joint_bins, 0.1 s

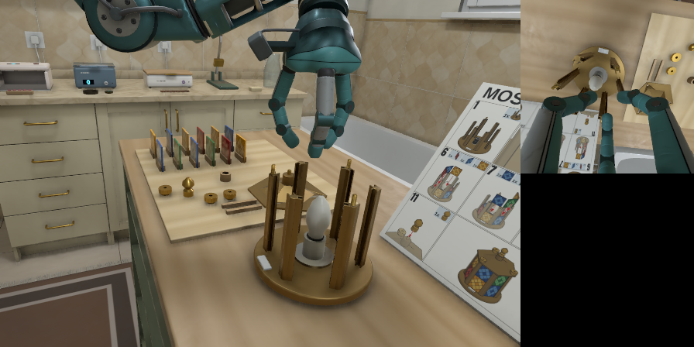R joints 44 33 84 -44 -109 -108, 371 -378 186, 1 -2 -100, 68 73 -1, 36, tips 0 -26 152, 22 13 152, -23 13 152. Torso joints 812. Base. Camera -7 -637 324, 68 63 -39, 70 -71 7

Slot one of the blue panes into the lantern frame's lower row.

120 116 148 130 130 114 61 128 128 128 128 128 128 128 128 128 128 128 128 128
